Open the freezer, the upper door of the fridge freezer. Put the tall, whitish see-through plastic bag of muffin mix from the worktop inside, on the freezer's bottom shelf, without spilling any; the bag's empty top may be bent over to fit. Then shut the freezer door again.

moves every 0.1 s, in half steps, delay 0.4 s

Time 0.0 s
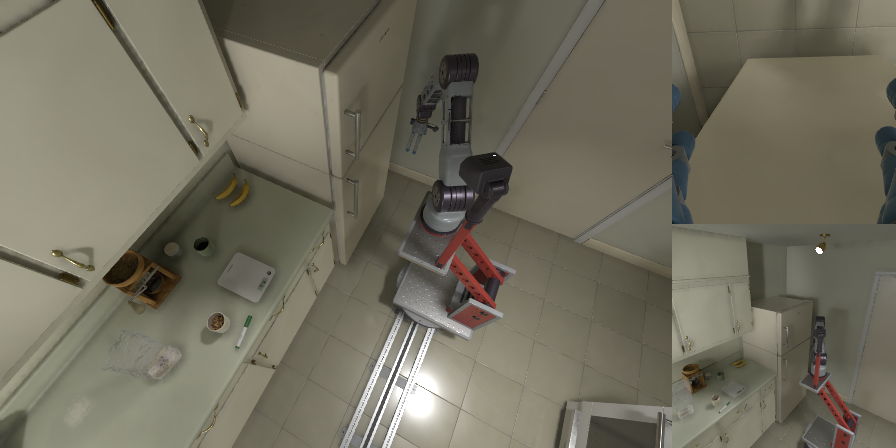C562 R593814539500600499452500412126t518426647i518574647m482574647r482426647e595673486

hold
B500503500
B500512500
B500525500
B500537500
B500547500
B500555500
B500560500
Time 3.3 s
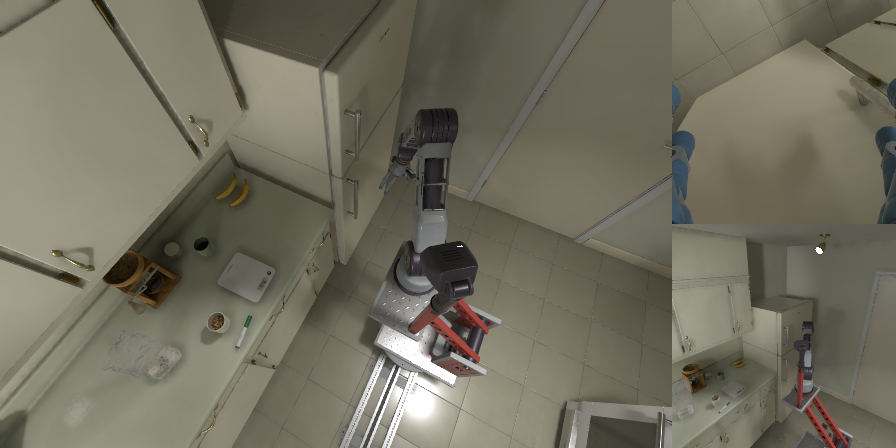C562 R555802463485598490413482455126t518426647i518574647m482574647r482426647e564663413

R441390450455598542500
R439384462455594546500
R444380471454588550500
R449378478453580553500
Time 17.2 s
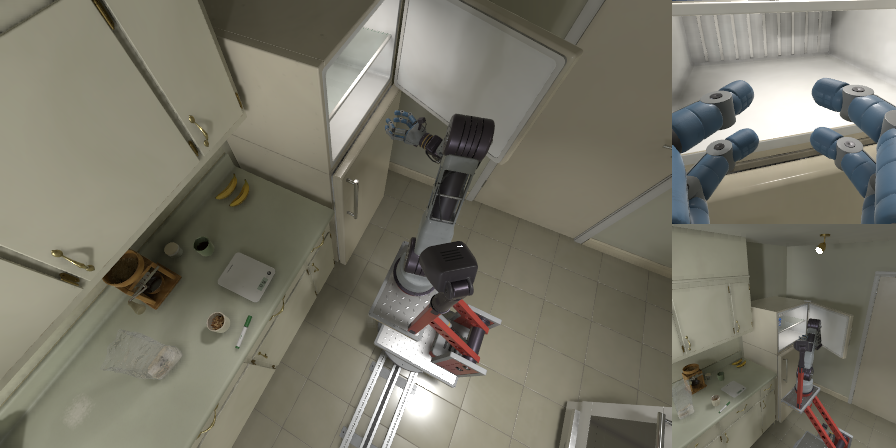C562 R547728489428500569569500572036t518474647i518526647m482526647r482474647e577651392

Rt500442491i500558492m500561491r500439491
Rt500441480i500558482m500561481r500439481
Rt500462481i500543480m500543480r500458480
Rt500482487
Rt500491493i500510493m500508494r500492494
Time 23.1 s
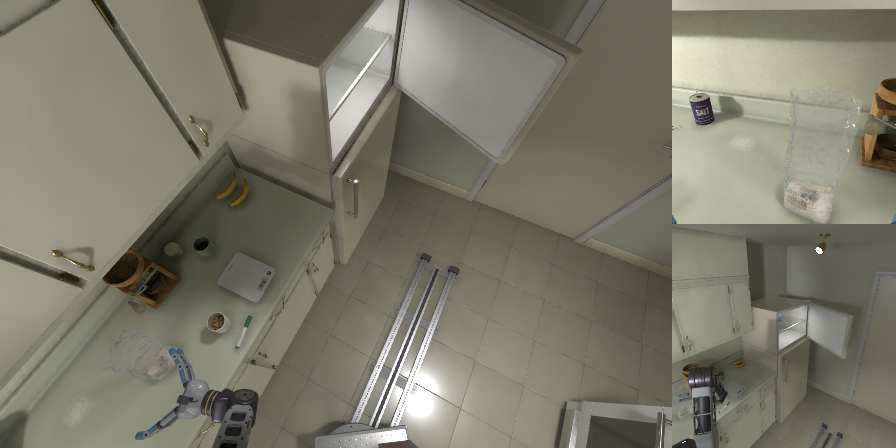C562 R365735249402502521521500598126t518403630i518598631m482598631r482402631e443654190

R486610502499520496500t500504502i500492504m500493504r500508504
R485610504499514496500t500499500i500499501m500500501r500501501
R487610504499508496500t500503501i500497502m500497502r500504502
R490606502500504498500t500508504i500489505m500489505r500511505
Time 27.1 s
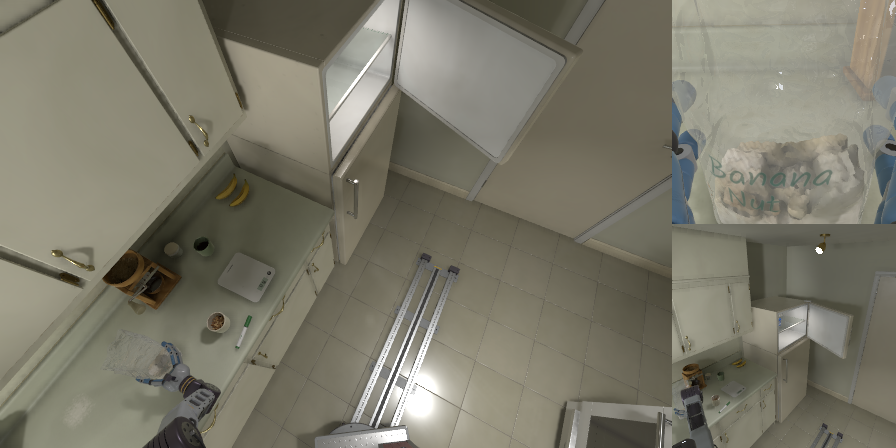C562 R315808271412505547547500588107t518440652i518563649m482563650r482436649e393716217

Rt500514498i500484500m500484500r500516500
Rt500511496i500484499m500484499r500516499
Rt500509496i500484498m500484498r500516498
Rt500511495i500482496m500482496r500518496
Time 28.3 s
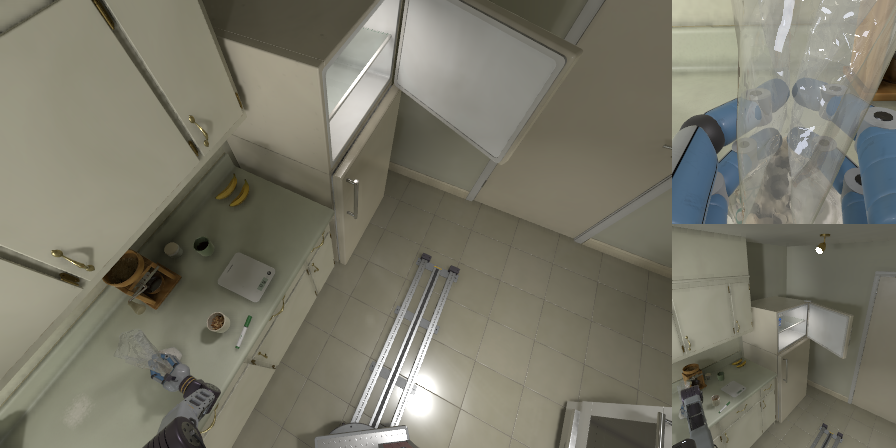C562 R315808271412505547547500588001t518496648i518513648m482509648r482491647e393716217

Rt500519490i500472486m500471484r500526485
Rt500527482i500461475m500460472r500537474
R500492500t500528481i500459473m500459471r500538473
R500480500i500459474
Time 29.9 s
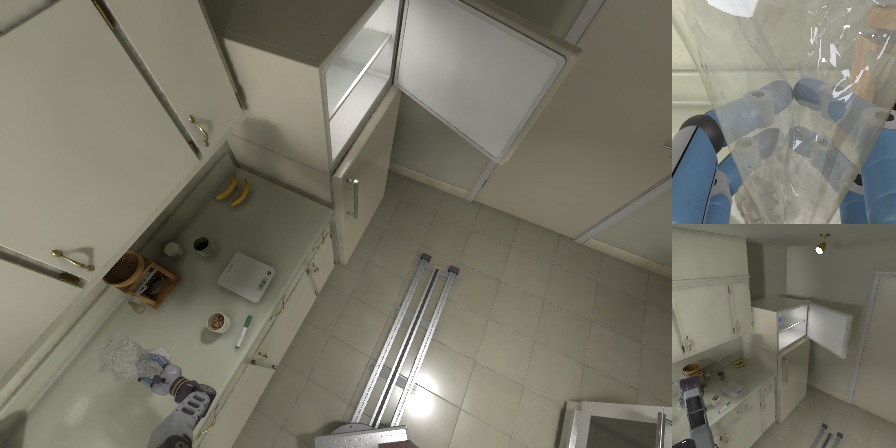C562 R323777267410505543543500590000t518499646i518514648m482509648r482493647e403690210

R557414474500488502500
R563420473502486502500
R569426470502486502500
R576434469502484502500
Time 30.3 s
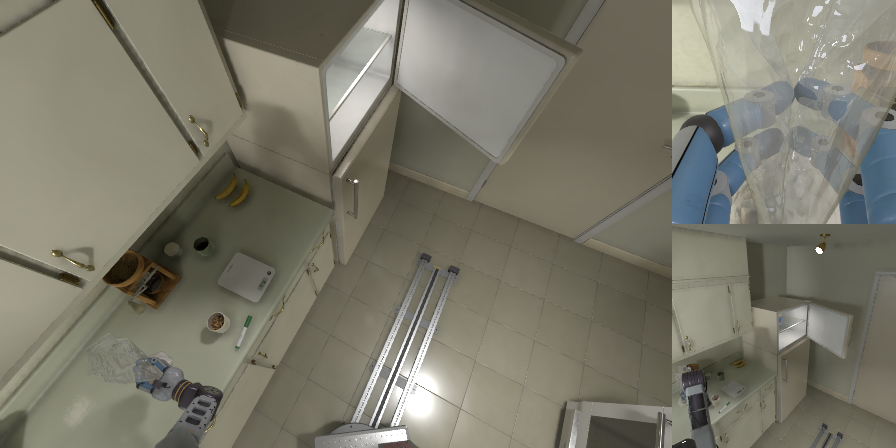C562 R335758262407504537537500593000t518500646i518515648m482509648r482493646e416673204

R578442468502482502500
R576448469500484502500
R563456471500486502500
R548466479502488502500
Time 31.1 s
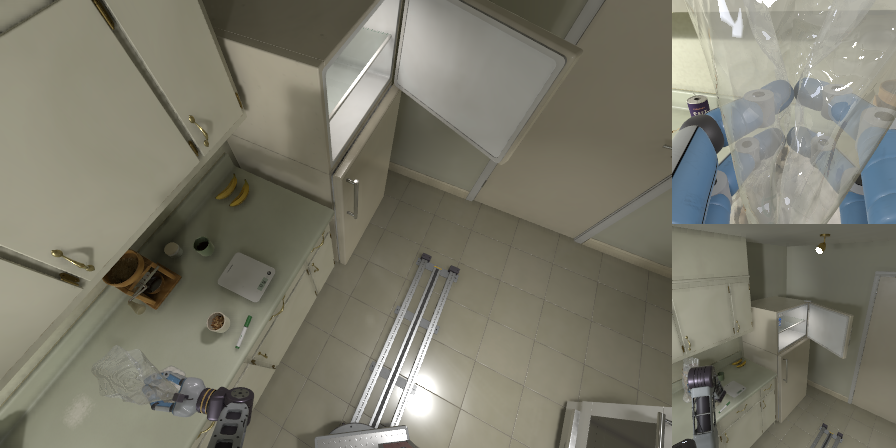C562 R365730249401501517517500599000t518499646i518514648m482509648r482493646e445652186

hold
hold
hold
hold
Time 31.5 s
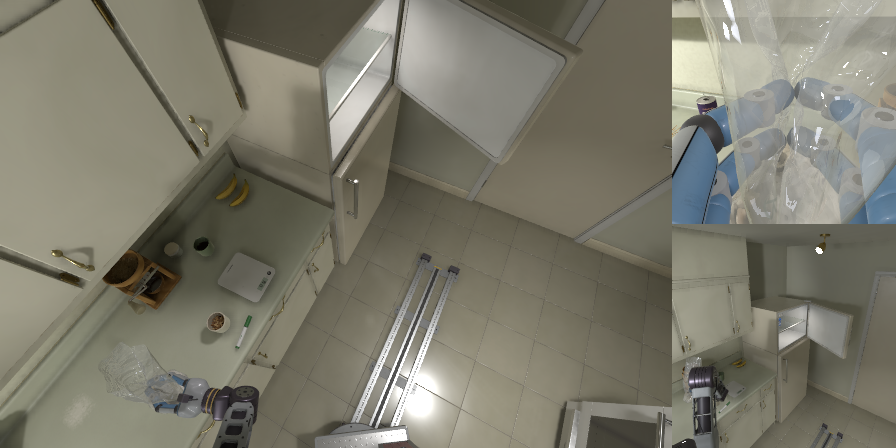C562 R366729248401500515515500599000t519499646i518515649m482509648r482493646e446652186

hold
B499499499
B497496498
B494491496
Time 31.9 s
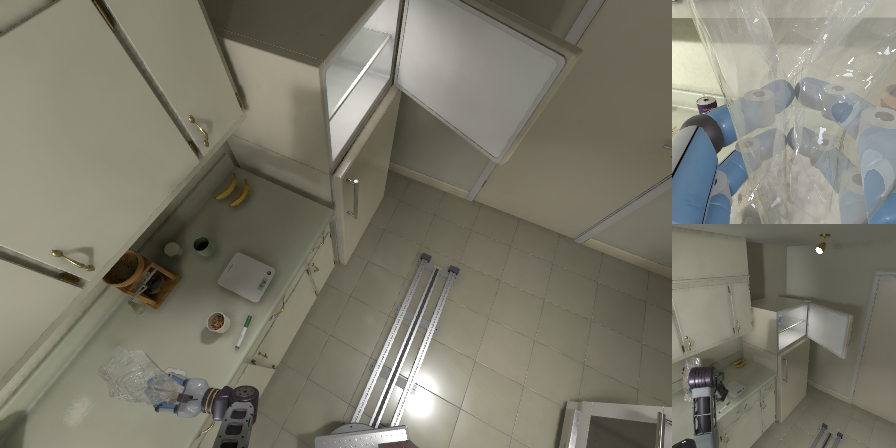C562 R366729248401500515515500599000t519499646i518515649m482509648r482494646e446652186

B491486494
B488482491
B485479489
B483474487
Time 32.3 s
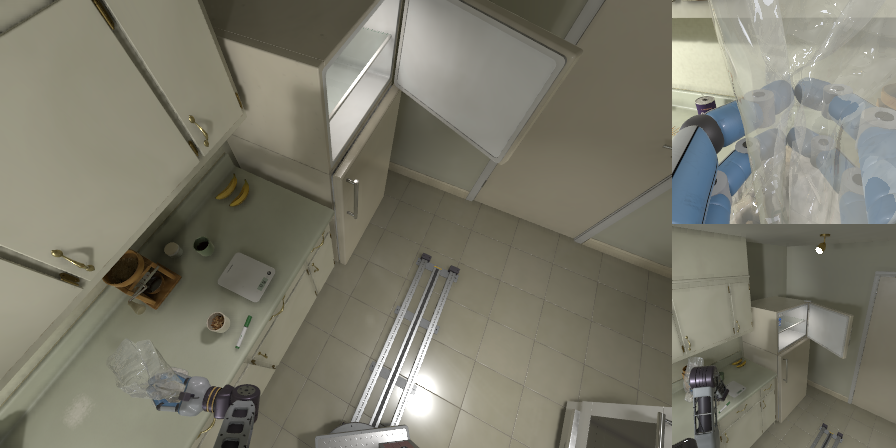C562 R367729250401500515515500599000t518499646i518515649m482509648r482494646e446652187

Rt499524484 B481470485
B478466483
B476462482
B475457480
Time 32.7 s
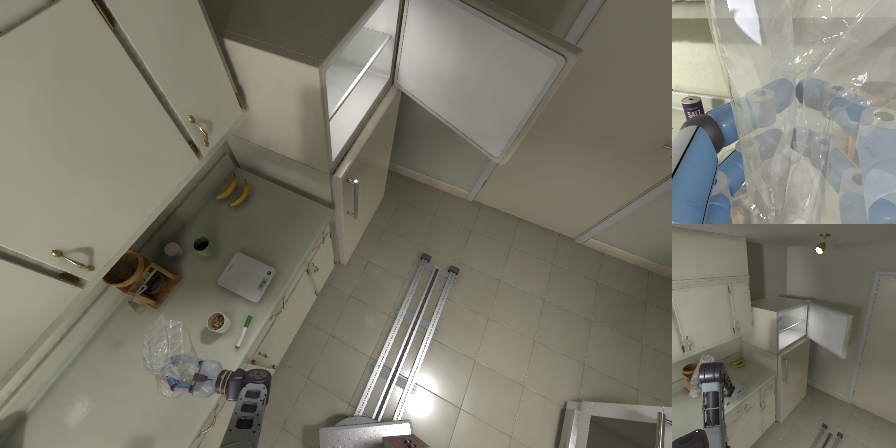C562 R375729262402500518518500598000t519500645i518515649m482509648r482494646e452652196

Ri500456471 B473454478
B472451477
B472447476
Rr500535476 B471443475
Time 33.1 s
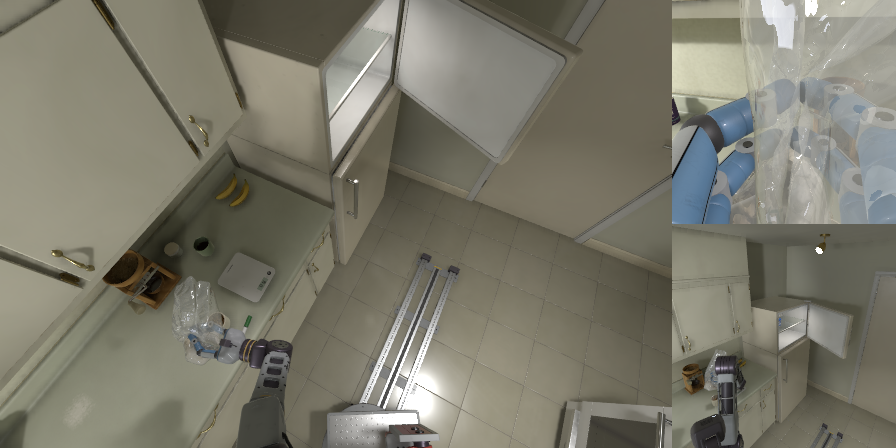C562 R392729289403500524524500597000t519501645i518516649m482509648r482494646e465652220

B470440473
B470438472
B471435472
B473433471
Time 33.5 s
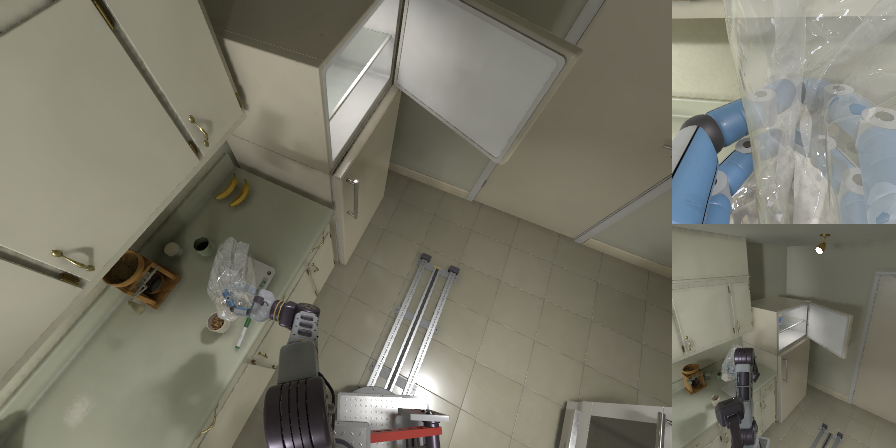C562 R410729316405500530530500595000t519501645i518516649m482509648r482494646e477652239

B473432471
B474431471
B476429470
B477429470
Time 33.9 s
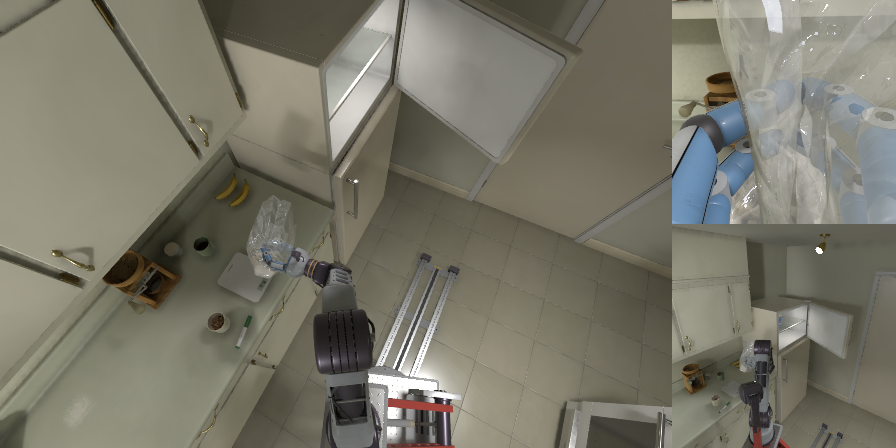C562 R438729357408500539539500592000t519501645i518516649m482510649r482494645e500652278

B479429471
B482430471
B483431471
B485433472
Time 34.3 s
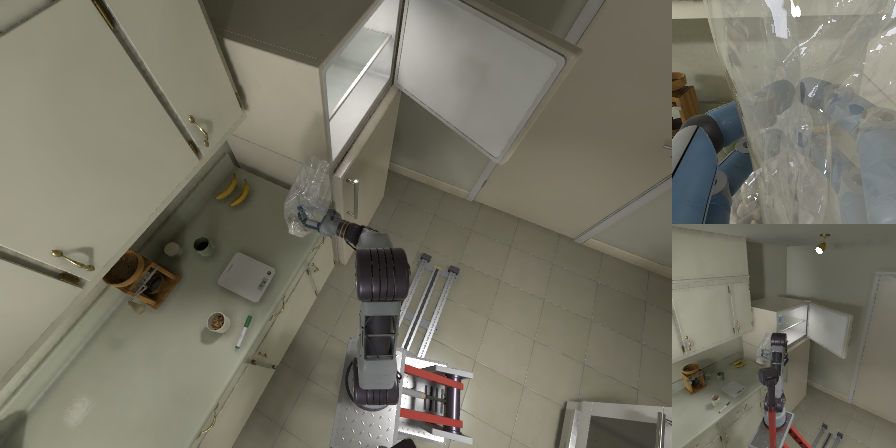C562 R466729395412500547547500588000t519501645i518516649m482510649r482494645e521652310

B487434473
B488436474
B490439475
B493443477
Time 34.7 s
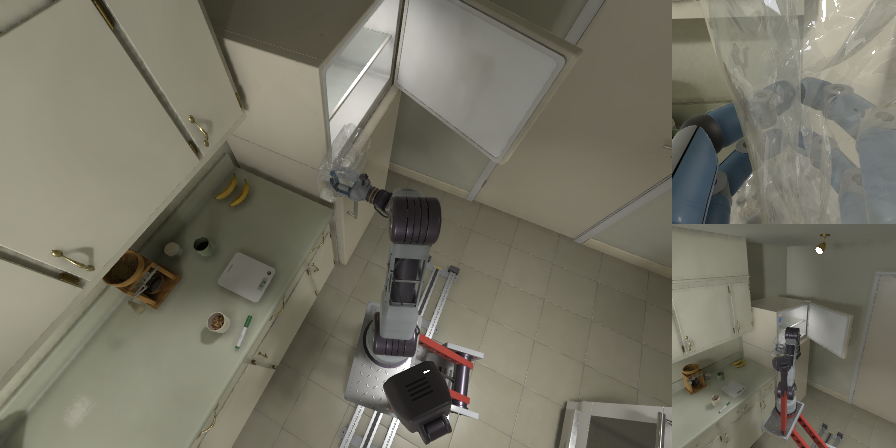C562 R491729426416500554554500584000t518501645i518516649m482510649r482494645e536652333

B494446478
B494450480
B496454481
B498459483
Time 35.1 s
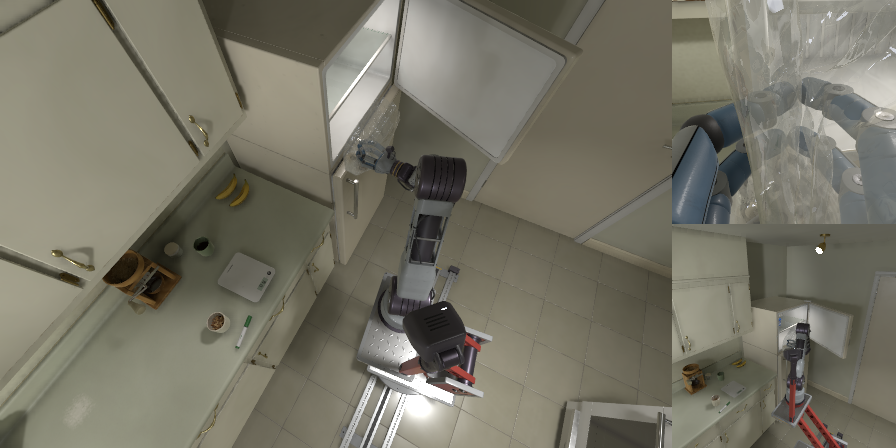C562 R515729456420500560560500580000t517501645i518516649m482510649r482494645e554652361

B498463485
B498467487
B499472488
B500478490
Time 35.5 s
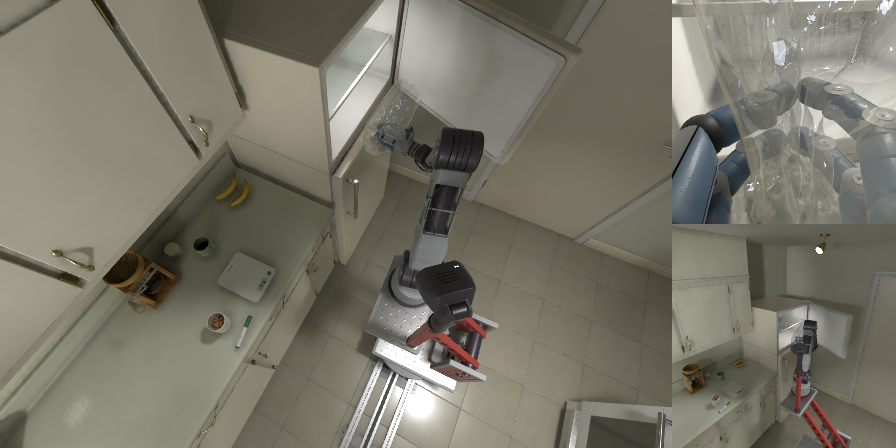C562 R537729481424500565565500576000t518501645i518516649m482510649r482494645e571652386

B500483493
B500488495
B500493497
hold
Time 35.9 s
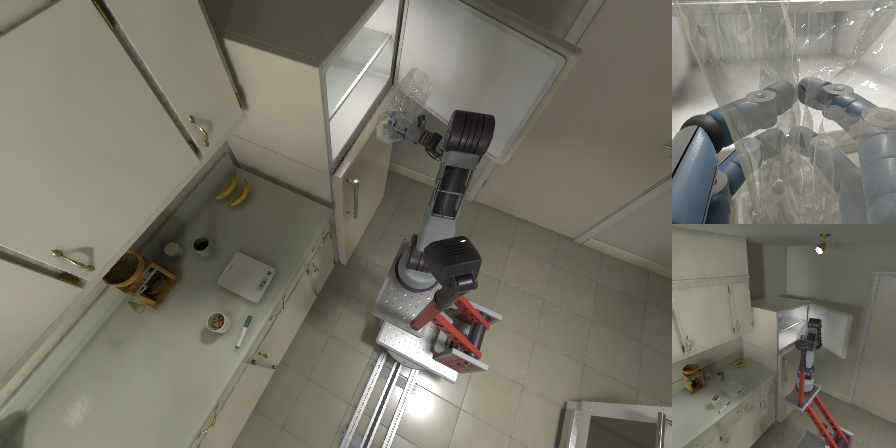C562 R548729493426500568568500574000t518501645i518516649m482510649r482494646e578652396

hold
hold
hold
hold
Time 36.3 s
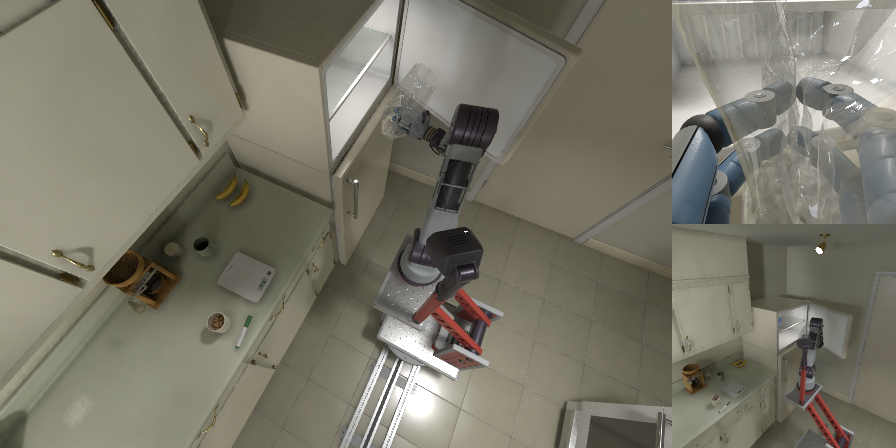C562 R552729498427500569569500573000t518500645i518516649m482510649r482494646e582652402

hold
R483502507
R461504518
R437506529
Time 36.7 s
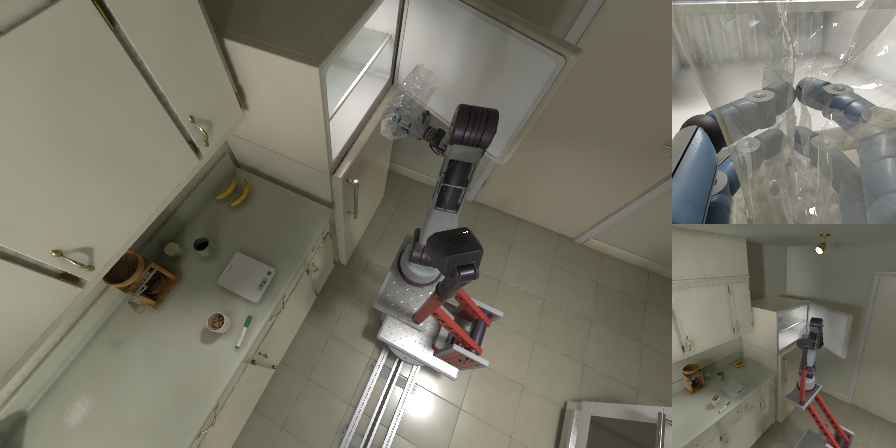C562 R552729498427500569569500573000t518500645i518516649m482510649r482494646e582652401

R420506534
R407508540
R404508544
R406508546i500457472
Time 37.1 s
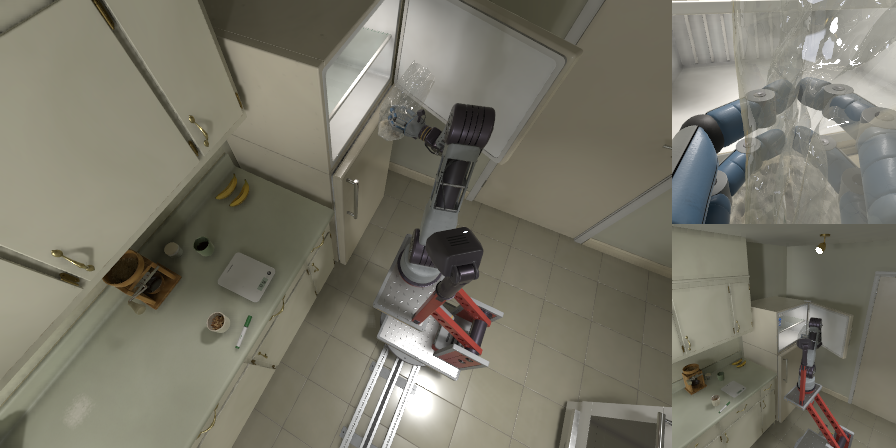C562 R544729501427500569569500573000t518500645i518516649m482510649r482495645e579652404

R411506551
R420506557502500502500r500534477
R428504562
R433504565502502502500
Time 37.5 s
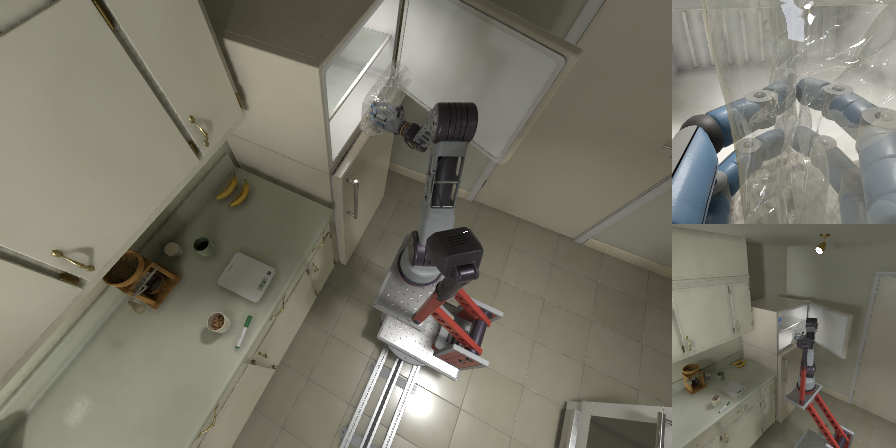C562 R526731509427500569569500573000t518500645i518515649m482510649r482495645e571655409

R433502565504502503500
R433504565
R434508563502500502500
R439514557504500503500
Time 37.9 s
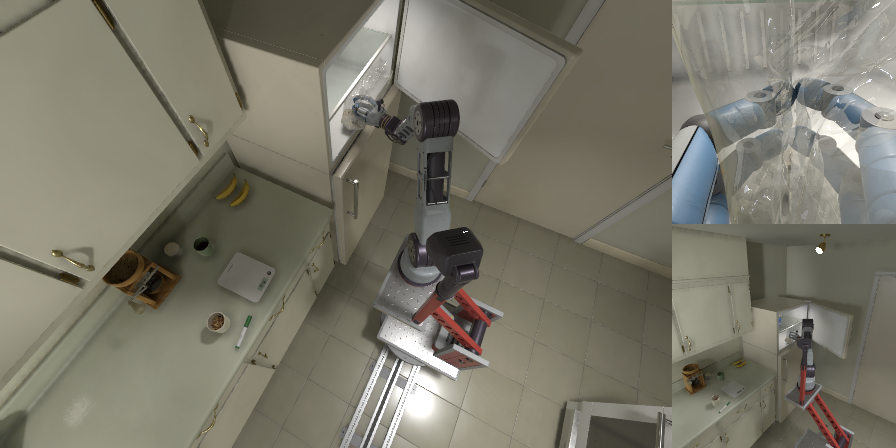C562 R509732522427499568568501573000t518500645i518515649m482510649r482495645e562660417

R443520556504500503500
R443520554504500503500
R443516554504502503500
R441510556
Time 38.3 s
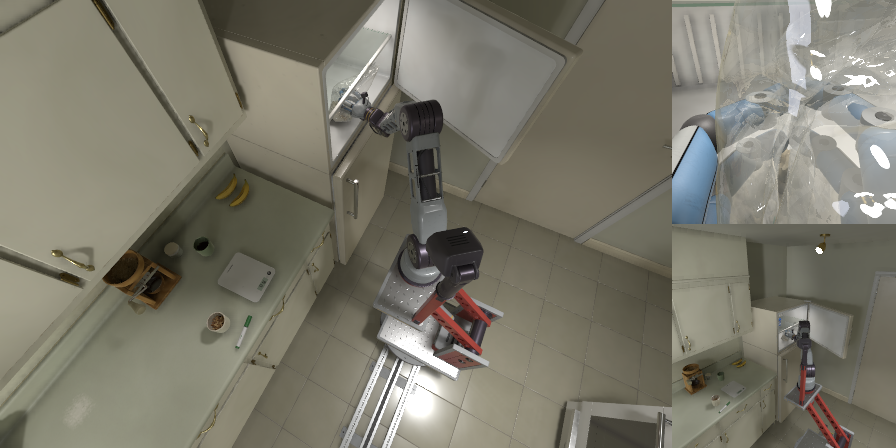C562 R492734537427496569569500573000t517501645i518515649m482510649r482495645e553670428

R441504558
R439500557
R439500557
R441502556
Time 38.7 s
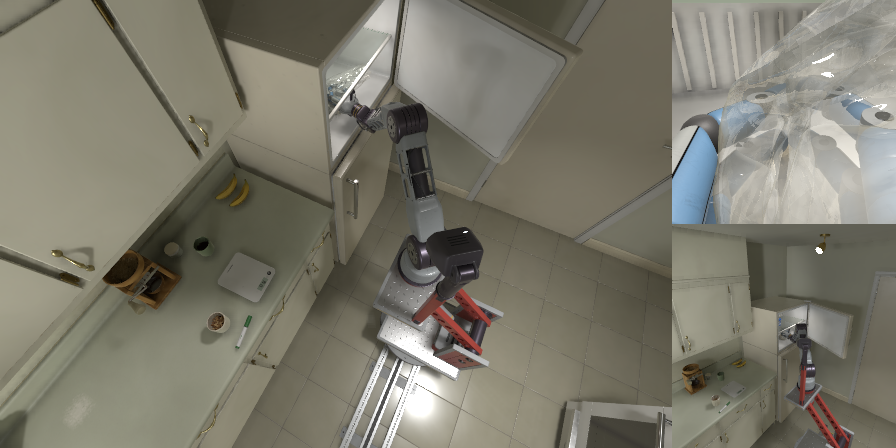C562 R481738547428493569569500573000t516501644i518516649m482510649r482495645e547678434

R448504551500500500500
R462508537498500500500i500455470
R476512523496500497500t500521486
R488512514r500533478
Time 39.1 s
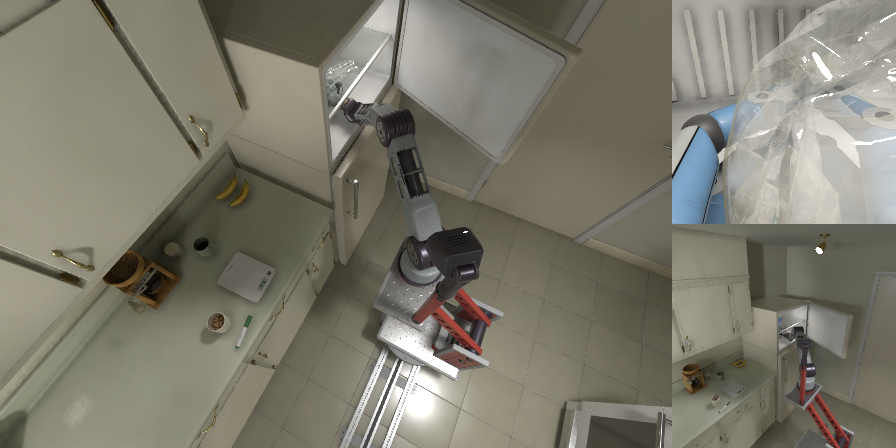C562 R467738559428493569569500573000t518502644i518517650m482510649r482495644e540689440

R492510511498502498500
R495508505
R498502502r500534477
Rr500535476
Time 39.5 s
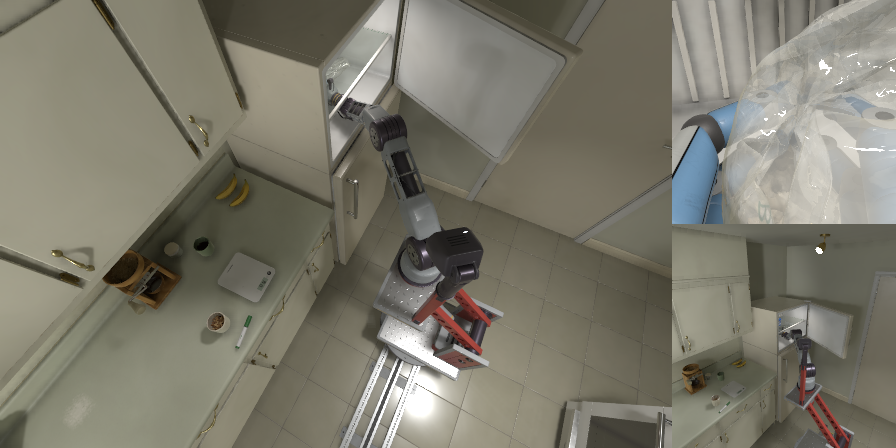C562 R459740567427495568568500573000t519503644i518517650m482511649r482495645e535700445

hold
hold
hold
hold
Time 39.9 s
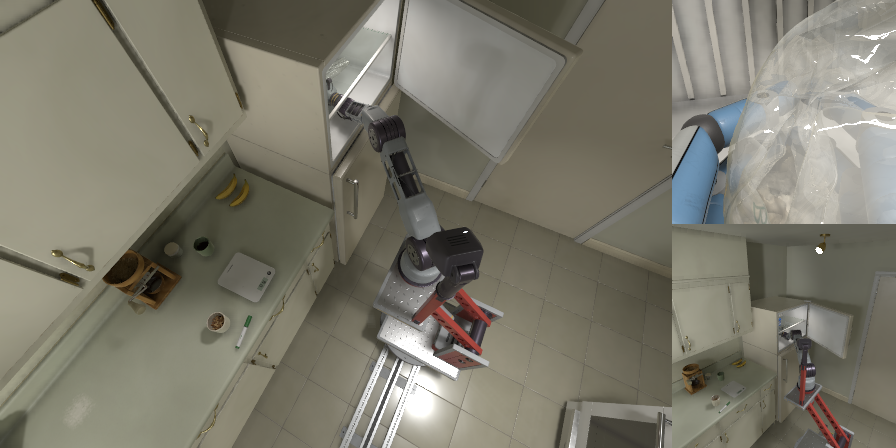C562 R459741567428496569569500572000t518503643i518517650m482509648r482494646e534701445

R498500498m500460472
Rr500537474
hold
hold
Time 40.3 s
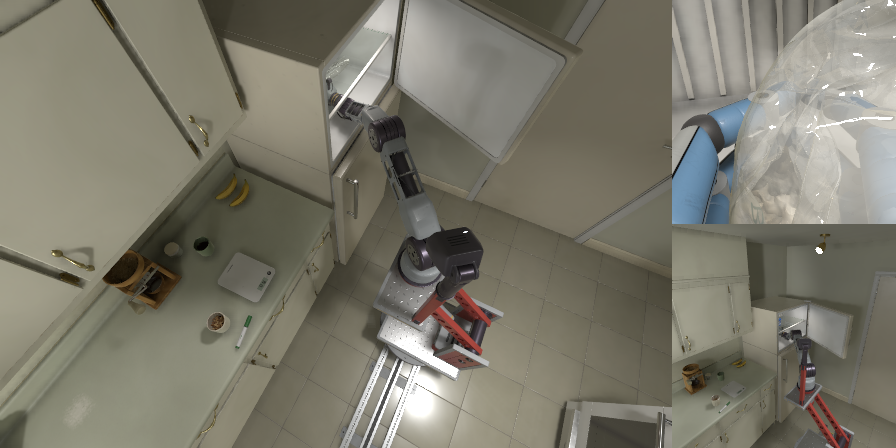C562 R459741567428496569569500572000t518503643i518517650m482508647r482493647e534701445

hold
Rt500520487m500460472
Rt500507496i500467482m500473484r500524486
Rt500469508i500506500m500514502r500485503
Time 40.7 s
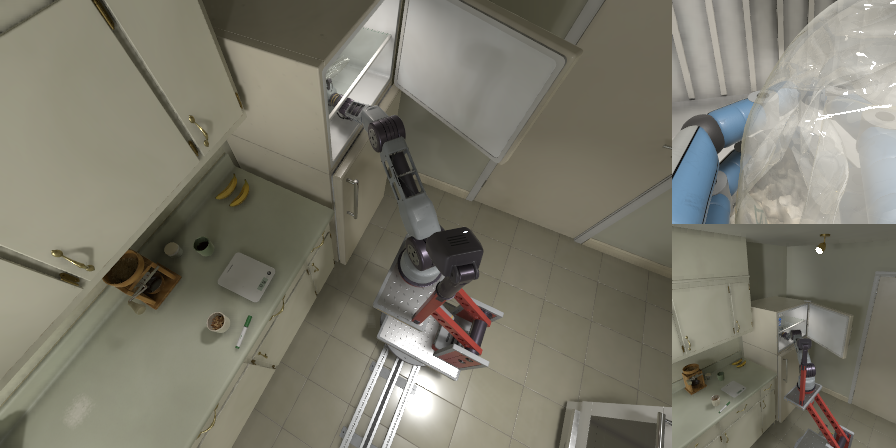C562 R459741567428496569569500572000t518503643i518517650m482508648r482492647e534701445

Rt500443507i500543499m500552501r500447502
Rt500440503i500556498m500558500r500439499
Rt500457496i500546496m500549496
Rt500478495i500520495m500522495r500479495
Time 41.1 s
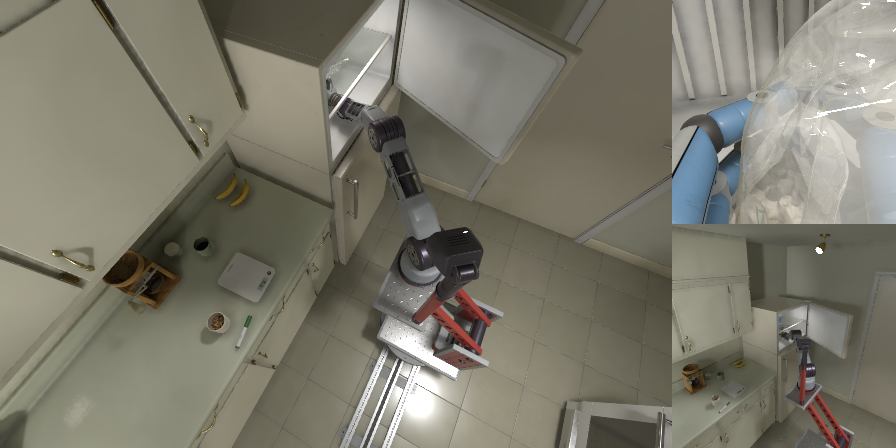C562 R459741567428496569569500572000t518501644i518516649m482508648r482492647e534701445

Ri500506498r500494498
hold
hold
Rt500501500
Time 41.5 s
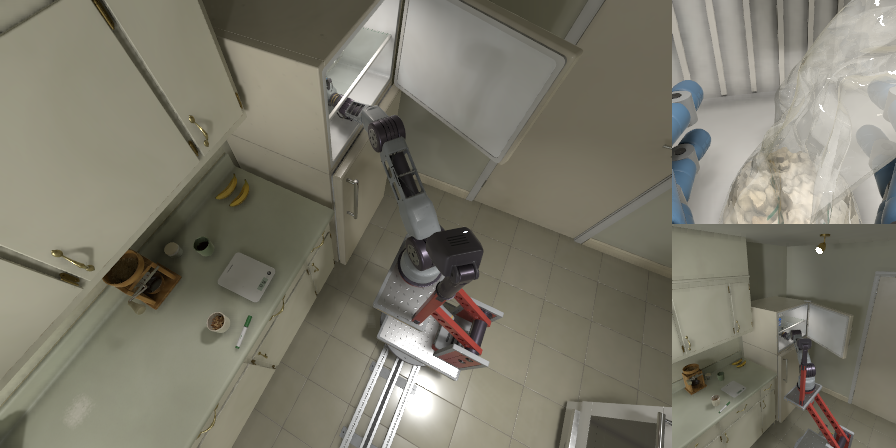C562 R459741567428496569569500572113t518436649i518565648m482564648r482434648e534701445

Rt500502500
hold
R507500493
R517498484
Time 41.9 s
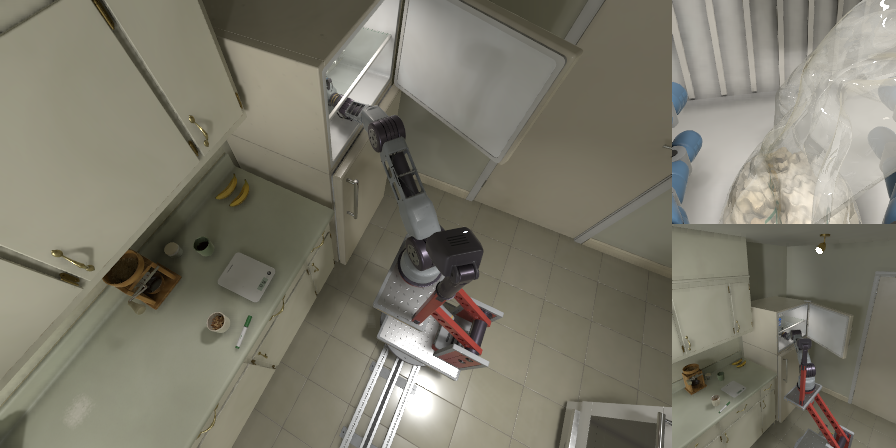C562 R459741567428496569569500572122t518430647i518568647m482568646r482432647e534701445

R529496472
R538498463
R547498455
R554498450
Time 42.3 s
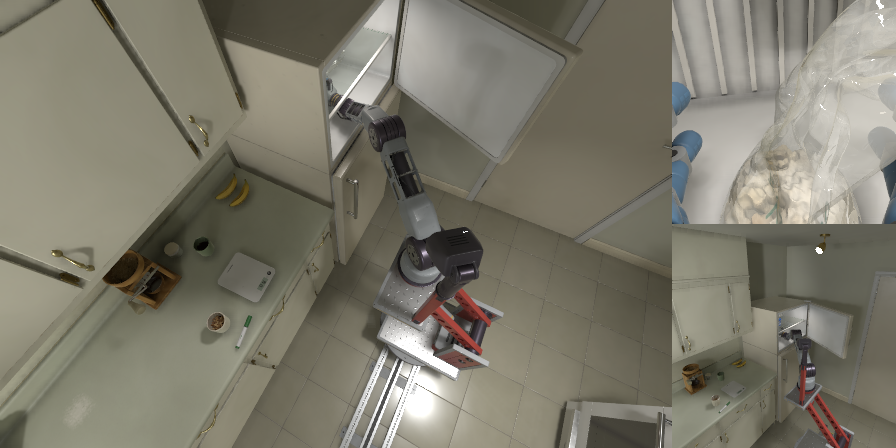C562 R460741566428496569569500572120t518432647i518568647m482568646r482432647e534700445

R557496446
R557496444
R558496442
R562494441498498500500
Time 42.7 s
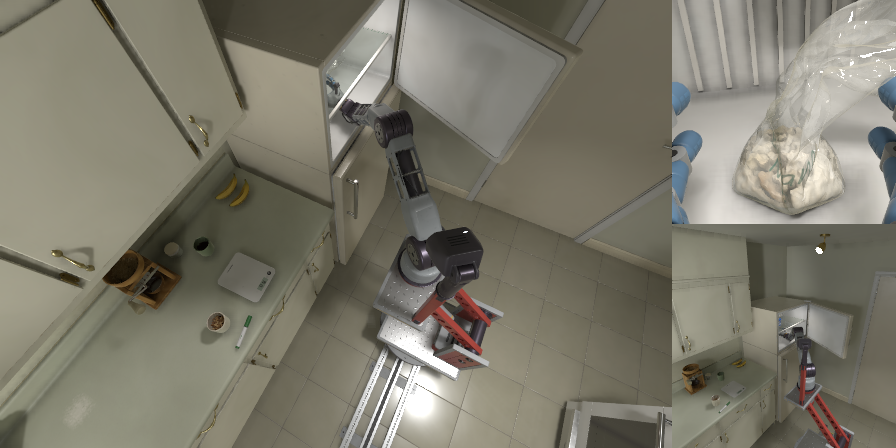C562 R469741558428496569569500572120t518432647i518568647m482568646r482432647e539691441

R566492437498498498500
R569490432
R572490430498500498500
R573490430
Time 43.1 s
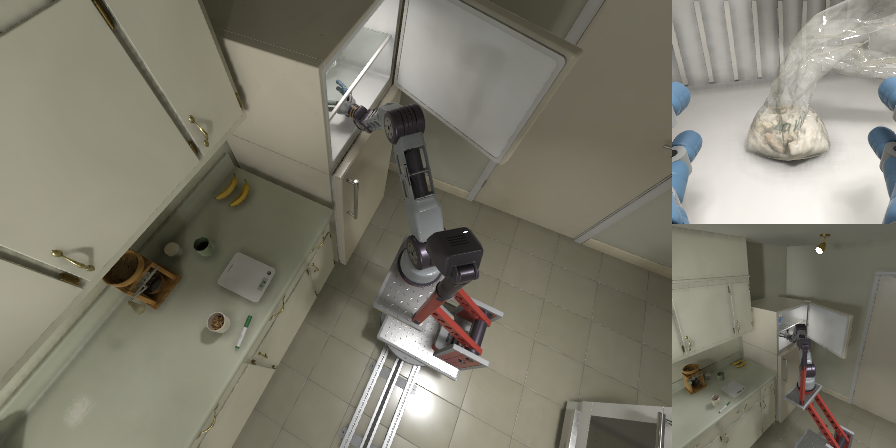C562 R482740545428496569569500572120t518432647i518568647m482568646r482432647e545680435

R569490434498498498500
R564492437498498498500
R552494449
R538496463
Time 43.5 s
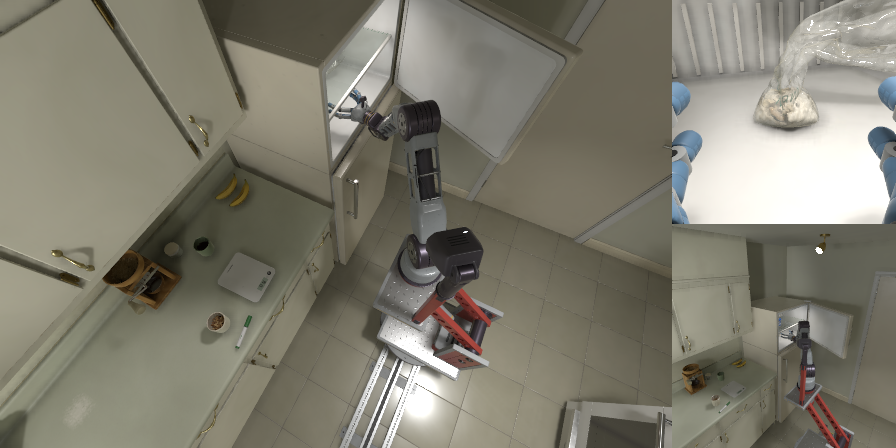C562 R497738531428498569569500572120t518432647i518568647m482568646r482432647e553669427

R521498481
R509498493498500500500
hold
hold
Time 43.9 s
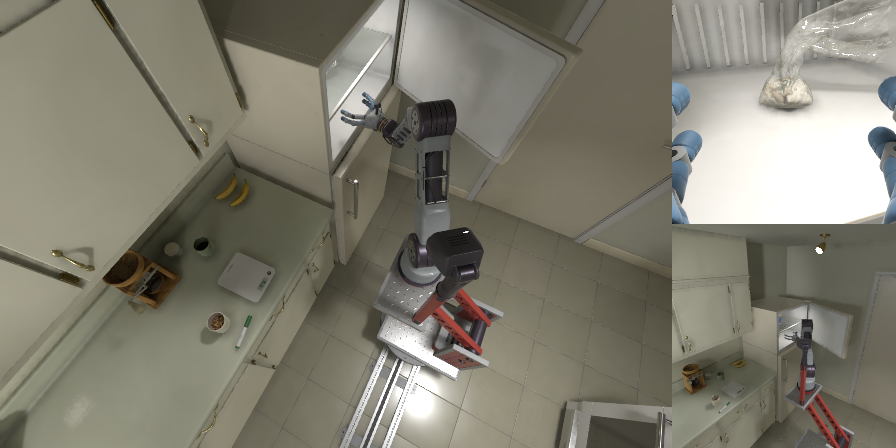C562 R511736518428499569569500572120t518432647i518568647m482568646r482432647e562661418

R514498488i500499500m500498500r500501500
R533494471t500504500i500495500m500495500r500504500
R556488454500500498500t500507500i500492500m500492500r500508500
R570486442498500498500t500510500i500490500m500490500r500510500
